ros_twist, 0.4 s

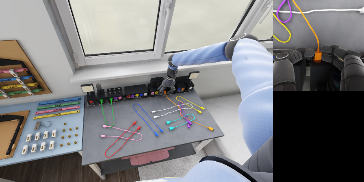R 801 -463 48, -7 5 -100, 7 100 4, 18, tips 0 -23 158, 15 16 159, -15 20 159. Base. Head -16 49. Camera 132 38 962, 63 -21 -75, -28 -96 3

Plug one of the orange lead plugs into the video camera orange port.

twist: {linear: {x: -0.001, y: 0.000, z: 0.001}, angular: {x: 0.00, y: 0.00, z: 0.00}}
gripper: {position: 0.034}
thumb: {thumb_x: 0.000, thumb_y: 0.000, thumb_z: -0.001}
index: {index_x: 0.000, index_y: 0.006, index_z: 0.000}
middle: {middle_x: 0.000, middle_y: 0.011, middle_z: 0.001}
cmd_vel: {linear: {x: 0.000, y: 0.000}, angular: {z: 0.000}}
head: {pan: 0.00, tilt: 0.00}
